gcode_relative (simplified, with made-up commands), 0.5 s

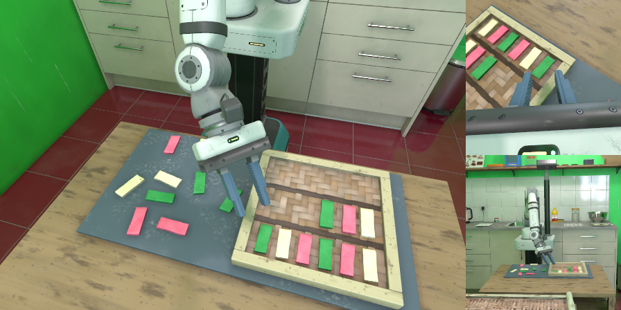R 705 248 852, 51 51 -69, 70 -71 -1, 33. Camera 955 308 1242, -64 -23 -73, -31 95 -2

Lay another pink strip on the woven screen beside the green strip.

G91 G1 X22.1 Y-56.1 Z-4.3 A0.3 B0.0 C19.7 S33.4
